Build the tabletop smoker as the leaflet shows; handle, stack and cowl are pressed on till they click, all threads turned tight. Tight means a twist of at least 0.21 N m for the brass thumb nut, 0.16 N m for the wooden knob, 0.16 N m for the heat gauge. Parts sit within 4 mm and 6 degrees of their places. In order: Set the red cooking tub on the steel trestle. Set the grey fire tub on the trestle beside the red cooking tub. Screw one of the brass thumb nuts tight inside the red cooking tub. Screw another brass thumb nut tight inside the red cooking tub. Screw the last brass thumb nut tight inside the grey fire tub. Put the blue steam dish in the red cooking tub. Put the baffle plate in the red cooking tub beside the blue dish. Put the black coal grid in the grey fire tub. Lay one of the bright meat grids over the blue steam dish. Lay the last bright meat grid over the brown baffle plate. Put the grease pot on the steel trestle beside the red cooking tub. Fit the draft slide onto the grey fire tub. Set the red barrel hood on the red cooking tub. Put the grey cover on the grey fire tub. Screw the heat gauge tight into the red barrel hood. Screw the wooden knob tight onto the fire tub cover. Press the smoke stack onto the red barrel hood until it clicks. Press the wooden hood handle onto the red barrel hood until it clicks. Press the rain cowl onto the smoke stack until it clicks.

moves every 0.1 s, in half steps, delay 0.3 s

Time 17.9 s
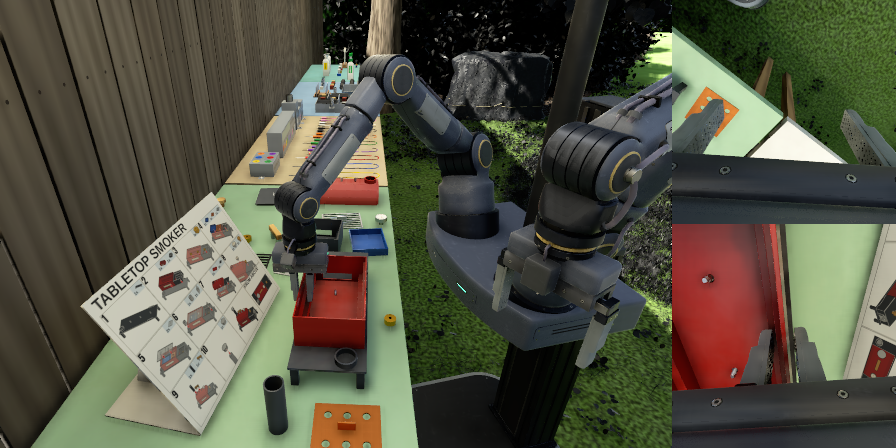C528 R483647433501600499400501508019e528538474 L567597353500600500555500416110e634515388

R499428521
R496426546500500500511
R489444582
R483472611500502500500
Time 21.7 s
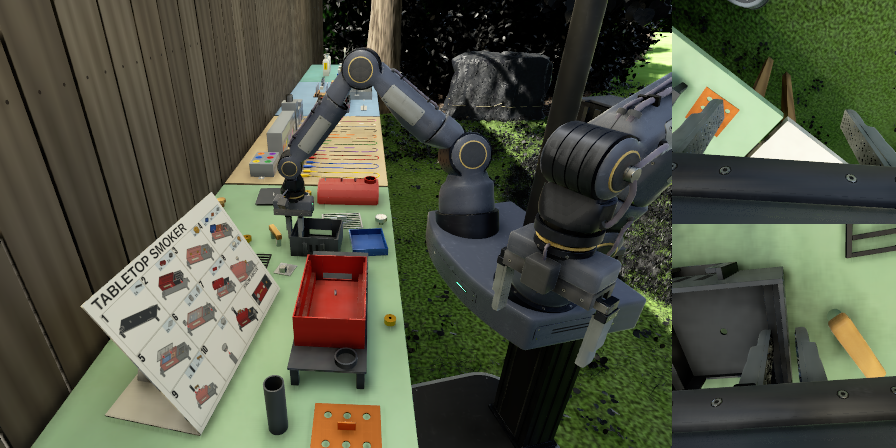C528 R471661524500600500401500512013e518540522 L567596353500600500555500416110e634515388

R502496501
R502488501
R502474501
R503454499
R503440499
R500444500
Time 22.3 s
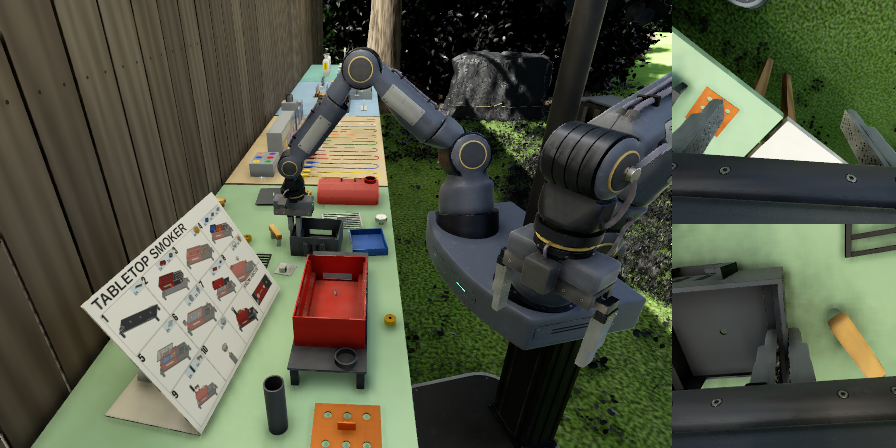C528 R471660524499600500401499512008e520539522 L567596353500600500555500416110e634515388

R502462501
R502480501
hold
hold
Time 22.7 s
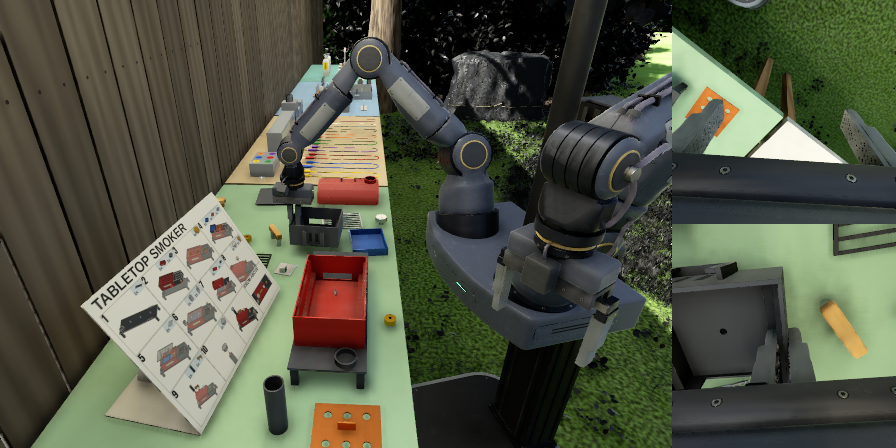C528 R471651524500600500401500512008e524534522 L567596353500600500555500416110e634515388

hold
R503496499499500497500
R505490496499496497500
R509476493499488497500
R517454487499474497500
R527428479499458497500
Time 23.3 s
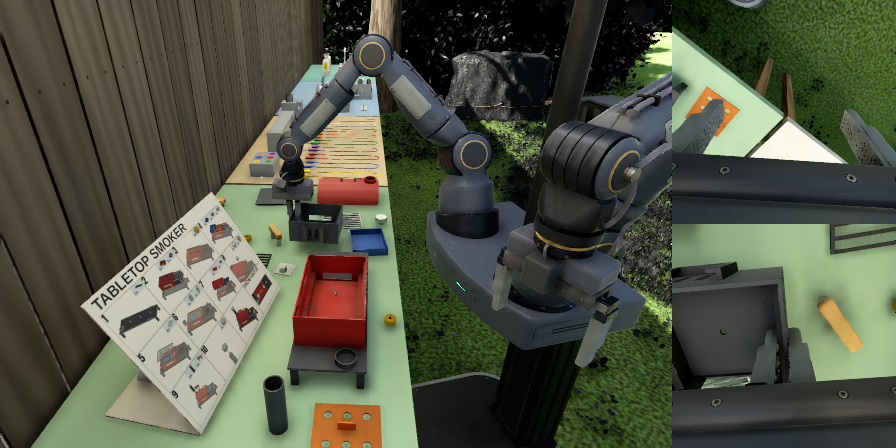C528 R471648524500600500401500512008e525533522 L567596353500600500555500416110e634515388

R533410471499446497500
R535400465498440499500
R536398466498438499500
R536396466499436497500
